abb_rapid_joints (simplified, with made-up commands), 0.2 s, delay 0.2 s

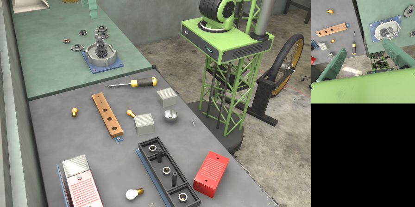R joints -11 20 109 0 51 11, 713 128 1220, 0 0 -100, 0 -100 0, 104. Torso joints 706. Base. Camera 914 1060 1566, -34 -69 -64, -90 44 0
MoveAbsJ [-11.1,20.1,109.4,0.0,50.5,11.1], v10, fine, tool0;
g_MoveTo 104.0;
Set_torso [706.1];
Set_base [0.0,0.0,0.0];

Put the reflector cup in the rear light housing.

Set_base [0.0,-2.1,0.9];
